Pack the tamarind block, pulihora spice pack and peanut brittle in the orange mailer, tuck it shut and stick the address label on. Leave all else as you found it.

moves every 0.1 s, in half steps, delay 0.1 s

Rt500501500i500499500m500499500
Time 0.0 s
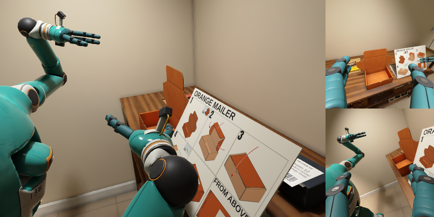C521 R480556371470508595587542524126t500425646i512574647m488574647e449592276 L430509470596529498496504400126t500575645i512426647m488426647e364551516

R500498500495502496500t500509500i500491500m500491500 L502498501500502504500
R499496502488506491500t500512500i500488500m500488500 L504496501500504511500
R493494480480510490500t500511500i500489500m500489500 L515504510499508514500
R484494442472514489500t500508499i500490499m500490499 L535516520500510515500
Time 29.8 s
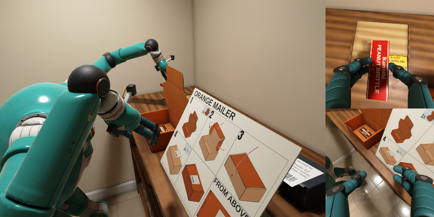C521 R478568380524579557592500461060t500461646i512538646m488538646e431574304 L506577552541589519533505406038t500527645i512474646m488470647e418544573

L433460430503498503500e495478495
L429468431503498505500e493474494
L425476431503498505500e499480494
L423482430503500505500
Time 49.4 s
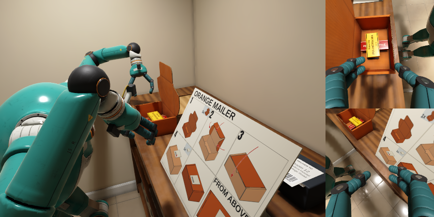C521 R478568380524579557592500461040t500471645i512528647m488528647e431574304 L468580520515588455402507482066t500542645i512460646m488459647e393541577

B480504505
L494498501 B466507508
B454509510
B446511512
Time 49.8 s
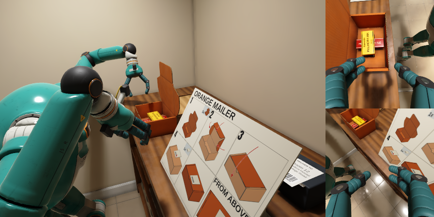C521 R469568382523579557593500462040t500471645i512528647m488528647e420574306 L457580522515588455402506480066t500542645i512460646m488459647e376541578

B442512513
B443511513
B447510512
B455509510
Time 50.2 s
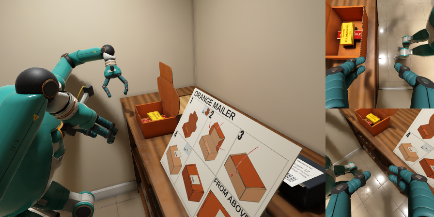C521 R448568386521579558594500465040t500471645i512528647m488528647e404574308 L430580525517588455403507477066t500542645i512460646m488459647e352541579

B465507508
B479505505
B492502502
hold
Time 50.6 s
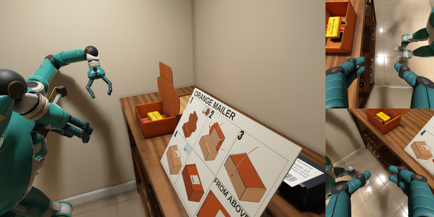C521 R431568388520579558595499468040t500471645i512528647m488528647e391574310 L411580527519588456404507474066t500542645i512460646m488459647e332541578

hold
hold
hold
hold
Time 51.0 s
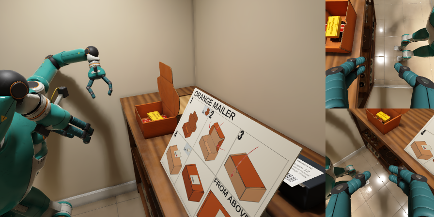C521 R433568388520579558595500468040t500471645i512528647m488528647e391574310 L412580527518588456404507474066t500542645i512460646m488459647e333541578

hold
hold
Re507504504
Re518516510
Re525524514
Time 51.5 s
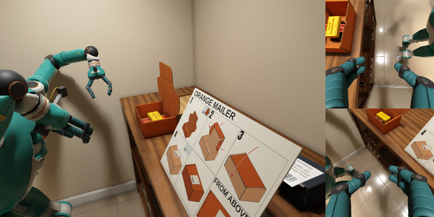C521 R433568388520579558595500468040t500471645i512528647m488528647e393576310 L412580527518588456404507474066t500542645i512460646m488459647e332541578

Re525524514
Re528524517
R502502501e526524516 L502498501t500497500i500503500m500503500
R518512510500496500500e514512508 L518494503t500488500i500512500m500512500
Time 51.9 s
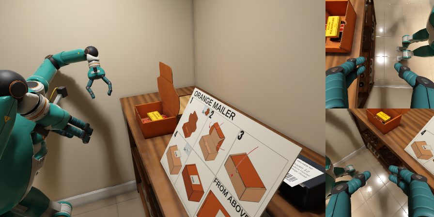C521 R433568388520579558595500468040t500471645i512528647m488528647e397580313 L412580527518588456404507474066t500542645i512460646m488459647e332541578

R536528519501492502500e505500504 L538490505498498501500t500488500i500512500
R556540529501490502500e511500505 L558486507497498503500t500498500i500501500m500502500
R571548536501488502500e520496510 L569484508497498503500t500493499i500506499m500506499
R574546545501488502500e531486516 L575482508497496503500t500498500i500502500m500502500
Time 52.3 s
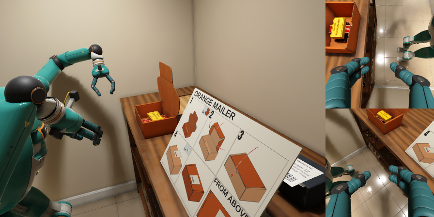C521 R442575393515579560597502474040t500471645i512528647m488528647e402581316 L421577528517588455404505473048t500533645i512468647m488468647e345544579

R574538551501492502500e541478523 L578482511497496503500t500491498i500508499m500508498
R567516562499498504500e557468534 L578482511498496501500t500499500i500501500m500502500
R560494572497504503500e571466548 L576482510498496501500t500496500i500503500m500504500
R553480581495508503500e582474566 L576482510495496503500t500502501i500499501m500499501
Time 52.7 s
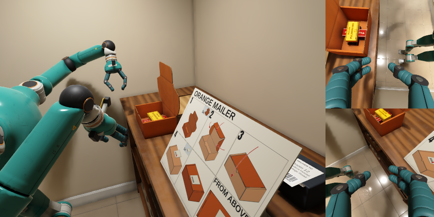C521 R457581405509580560598505479040t500471645i512528647m488528647e414574323 L438573531516587453405502470037t500527645i512473646m488473646e363546576

R550472584493510502500e580472574 L578480511
R553474583492510500500 L580480513498496501500
R555482581490508497500 L578482517498492501500m500499500
R559488580491506495500 L564490532495488496500
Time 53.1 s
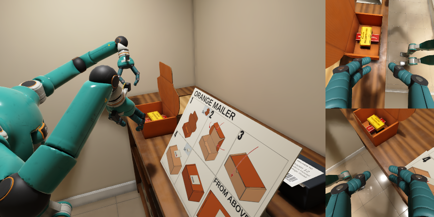C521 R467577421511583555596505473040t500471645i512528647m488528647e427570336 L453569533515586451405499468039t500528645i512472647m488473647e376546570

R562492577492506493500 L546496549494484492500
R566496572493502494500 L536500561496478493500
R572498565497498495500 L537502563497476495500
R581502558501494498500 L546506556497474495500
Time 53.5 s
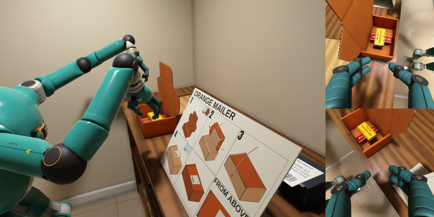C521 R481575437515586549595500470040t500471645i512528647m488528647e439567356 L465568543524583450410500457039t500529645i512472647m488472647e382547566

R584504554504492499500 L556508544495474494500
R583504552504490499500 L559512526493474496500
R581504549505490497500 L557516511493476496500
R569504542505492497500 L551514498493482496500
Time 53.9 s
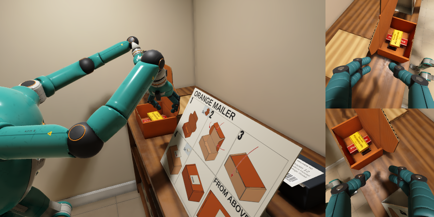C521 R501576451512585551597500477040t500471645i512528647m488528647e445561381 L478570552537580452421500439040t500529645i512472647m488472647e389548561

R550502529504494499500 L538514493493488496500
R528500517 L523508492495492496500
hold
R502500501
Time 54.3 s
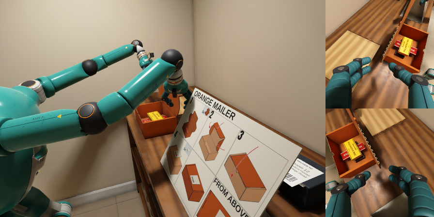C521 R510576456510584553598501481040t500471645i512528647m488528647e445556391 L485573551542577452426499433040t500529645i512472647m488472647e392550559

hold
Rt500501500i500498500m500498500 L500502500t500499500i500502500m500502500
R499506510506500500500t500505500i500495500m500495500 L502506488t500495500i500506500m500505500
R496512522513500498500 L507512471m500505500
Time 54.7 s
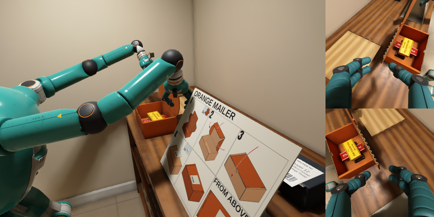C521 R511576456511584553598500480040t500471645i512528647m488528647e445557391 L485573551543577452426499433039t500528645i512472647m488472647e392550559

R494514525516502496500t500505500i500495500m500495500 L508514465t500495500i500506500m500505500
R496512522515502498500t500505500i500495500m500495500 L507512469t500496500i500506500m500505500
R498508514t500505500i500495500m500495500 L504508480t500496500i500506500m500505500
R498504506504500499500t500505500i500495500m500495500 Lt500496500i500506500m500505500
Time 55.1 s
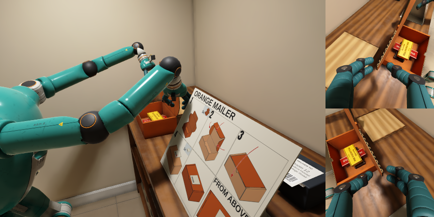C521 R510579462512578562598501480028t500477645i512522646m488522646e445563388 L487575545543577452426500433027t500523645i512479647m488478647e391552560

Rt500505500i500495500m500495500 Lt500496500i500506500m500505500
R501500498500500500500t500505500i500495500m500495500 Lt500496500i500506500m500505500
Rt500505500i500495500m500495500 Lt500496501i500506500m500505500
Rt500505500i500495500m500495500 Lt500496501i500506500m500506500
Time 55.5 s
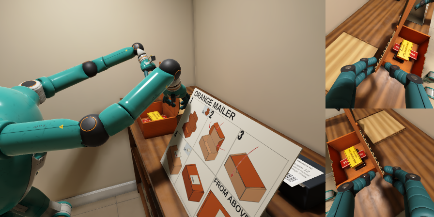C521 R510579462513577563598501480015t500484645i512516647m488516647e445564388 L487576544543577452426500433015t500517645i512487647m488484647e391552560

R498500501500502500500t500505500i500495500m500498500 L498500499500498500500t500495500i500506500m500506500
R496500501500504500500t500505500i500495500m500501500 L496500499498496499500t500494500i500506500m500506500
R494500498499508502500t500505500i500495500m500501500 L492500498498490499500t500494499m500502499
R490500497501514502500t500505500i500495500 L489498495499486502500t500498499i500502499m500503499
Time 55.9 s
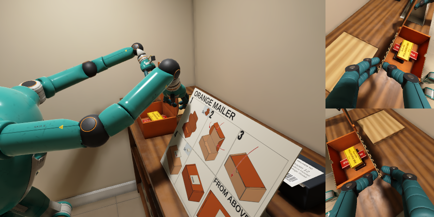C521 R509579462513577563598501478007t500489645i512511647m488514647e445565387 L487576544544576453427499432005t500513646i512493647m488489647e390552561

R484500499501520502500t500505500i500495500 L486500492497482503500t500493496i500505497m500508496
R480500498501524504500t500503498i500497498m500495498e500508466 L483500489497476503500t500488494i500509495m500514494e463490526
R477500501501526504500t500508495i500494496m500488495e497510468 L481500488497474503500t500484492i500511494m500517493
R476500503501526504500t500514492i500489494m500483493e497510476 L481498486495474503500i500510495
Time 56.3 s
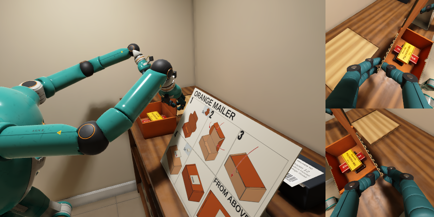C521 R506579462521577561593503465002t500493646i512507647m488517647e445568381 L484576542549577458438497422000t500510645i512497645m488489647e384551566

R477498508503526505500 L484498483495474503500t500486493m500516493
R478498510503528505500 L485498479495474503500
R478498512503528503500 L486500477494474500500
R479500515503526503500 L488500478494474500500
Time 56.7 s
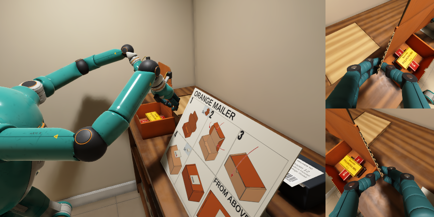C521 R501579463530577557584507446000t500494644i512506645m488514646e445569377 L481576540555577467455494411000t500509644i512497645m488490646e377549570

R480500517503526503500i500489495m500487495 L490500476495474503500i500511495m500512495
R482500518503526503500 L495500475495474503500
R482500520503526503500 L495502475496474501500
R484500520503526503500 L497502476496474501500i500513494m500510496
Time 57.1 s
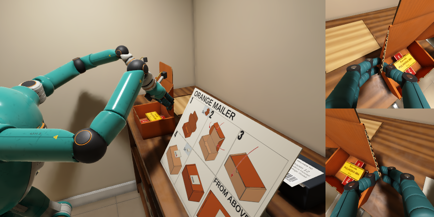C521 R497579465540576551571509430000t500494644i512506646m488512645e444570376 L478576536561576476474491404000t500509644i512496646m488493645e373547572

R485502523503526503500 L499502477496474501500
R487502523503528503500m500490497 L499502475496474501500
R489502524503528503500 L502502473496474501500
R491502524504526501500 L504502474496474501500
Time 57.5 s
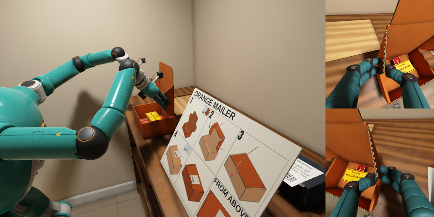C521 R494579469548576544555513417000t500494644i512507646m488511645e445570380 L477576531565575487494487401000t500509645i512496646m488494645e374545571

R493502525504526501500 L506504475496474501500i500514493m500507497
R494502527504526501500 L508504473496474499500
R496504522502520499500i500487494m500493498 L504506478499480498500
R492508512504512493500e501500511 L499508483500488494500
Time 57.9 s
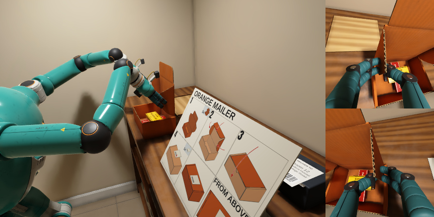C521 R492579473556575536537516409000t500493644i512507646m488510645e445569387 L478575527567574498515484402000t500510645i512495646m488494645e378544568

R488514505504506487500 L491514487502494488500e493500504
R485520500506502481500 L484520489505500483500
R484524497504500478500 L482524490506502479500
R484528497505500476500 L481530492506502479500m500506498
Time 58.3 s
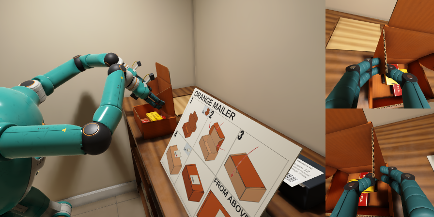C521 R490581474565568535532517407000t500493645i512508646m488510645e445572386 L476577524574567503520483403000t500510645i512495645m488494645e376544570

R485528500505498476500e491556487 L483532493508502479500
R490530499504498478500e488568492 L485534493508502479500
R492530498502492478500e486566485 L487534494508504481500
R495528496497484476500e483560474 L490532497507506483500
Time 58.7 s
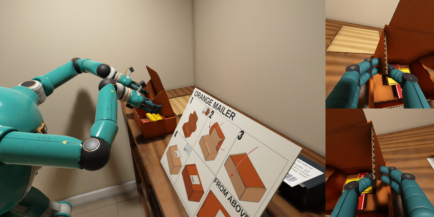C521 R486585473576554538535515408000t500493645i512508645m488510645e443583382 L471581523584553506517485403000t500510645i512495645m488494645e371548573

R497524495494482477500e481552473 L494526500507508490500i500513495
R501516498493484481500t500514492i500486494m500495498e485536475 L498520501506508493500
R502514499492484485500 L499518502506508495500
R502514499494484486500 L501516502505506497500
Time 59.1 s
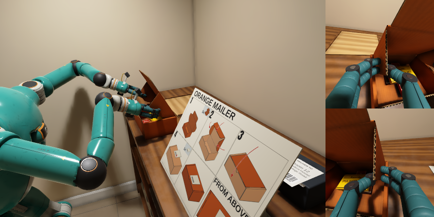C521 R484589472579541545547507412000t500493645i512508645m488509645e440593377 L469585523590544505511488401000t500510645i512496644m488494645e367551575

R503514497491480483500 L501516502507506498500t500485492i500514494
R503512497487476480500 L501518504507508496500
R502510499488482484500i500486495m500496498 Li500513495m500505498
R501506502494490492500
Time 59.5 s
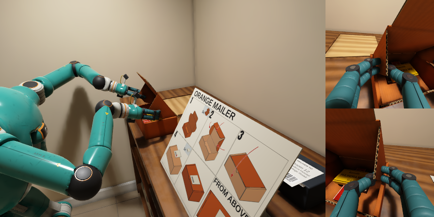C521 R484591470577533554559493420000t500493645i512510646m488508645e438594367 L468587524592539502506492400000t500510645i512496644m488494646e364553577

L504508501501502502500
hold
hold
Rm500498499 Lt500486493i500512495
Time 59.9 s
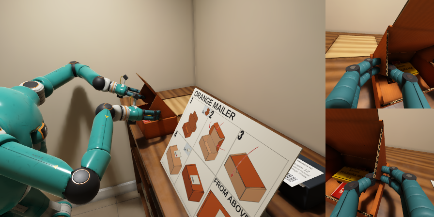C521 R484591470577532556561492421000t500493645i512510646m488508645e437595367 L468587524592539502505492400000t500510645i512496644m488494646e364553577

Lt500494497i500506498m500502499
Lt500501500i500500501m500499500
L502506499t500502500i500498500m500498500
L500506500t500502500i500497500m500497500
R503502505 L496504499t500503500i500496500m500496500
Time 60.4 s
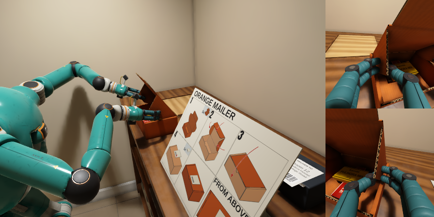C521 R484591470577532556561492421000t500493645i512510646m488508645e437595367 L468588523592540501505492400003t500513645i512494645m488493646e364553577

Ri500484494 L482498497t500509500i500488501m500489501
L464492494t500517500i500477501m500481501
Rt500515492i500482493 L450490491t500524500i500470500m500473500
L445488488502500501500t500518500i500478500m500479500
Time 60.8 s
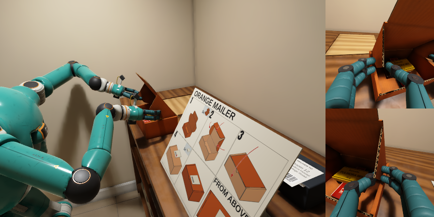C521 R484591471576532556561491421000t500493645i512510646m488508645e437595367 L460587522592540501505492400037t500528646i512473646m488475647e360552578

Ri500483493 L462490487502498501500i500489500
Ri500484494 L485492487502496501500t500504500
L496494486504496499500
L495492488504498499500
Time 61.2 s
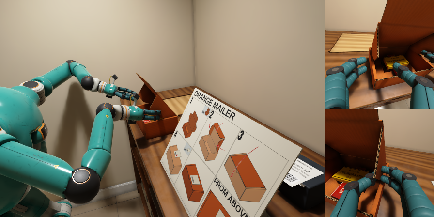C521 R484591471576532556561491421000t500493645i512510646m488508645e437595367 L455585519592540504506494400059t500539645i512462646m488463647e359551578

L493492488504498501500
L493494488504496501500
L496494486504496499500
Rt500515491i500483493m500499500 L496492486504496499500
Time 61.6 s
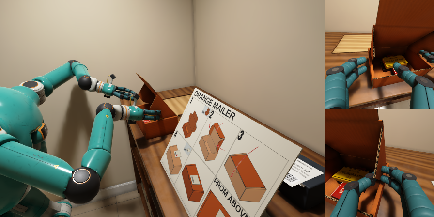C521 R484591471576532556561491421000t500493645i512510646m488508645e437595367 L454583516591540507509498400060t500539645i512462646m488462647e364551576

L493492488
L495492482504498499500e526524495
Re501500498 L499490468507502496500e547572489
Ri500484494 L498492470507500498500e552616486
